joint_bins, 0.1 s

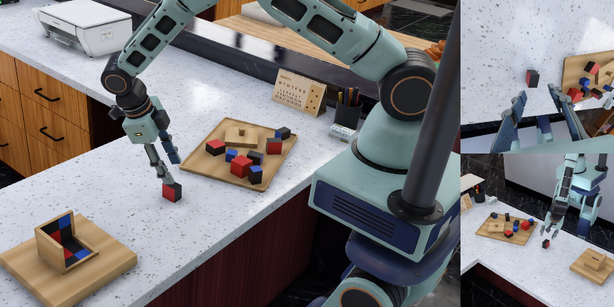R joints -31 57 -8 85 -11 57 4, 497 138 100, -15 -38 -91, 50 -83 26, 56. Torso joints 412. Base. Camera -278 881 793, 53 -67 -52, -75 -65 7

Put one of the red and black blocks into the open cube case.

130 124 128 133 133 121 132 103 128 128 128 128
